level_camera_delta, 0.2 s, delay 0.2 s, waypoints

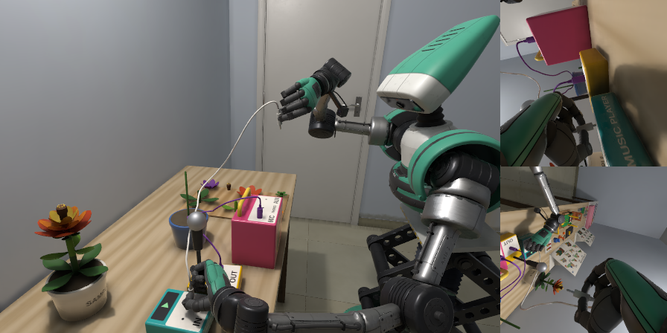R 65 128 718, -88 48 1, -1 1 -100, 1, tips 17 34 106, 19 55 108, 7 45 62, -10 43 55, -22 42 51. L -132 466 501, -86 43 28, -23 16 -96, 0, tips 17 -35 106, 19 -56 107, 7 -43 67, -9 -40 60, -21 -40 54. Base. Camera 527, 0 33 94, 100 -1 0

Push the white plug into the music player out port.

R499500500500500500499t500508496i502492495m500500500r500499501l500500500 L498516498500500499501t503484491i503515491m500500497r500500499l500499498 B500501500
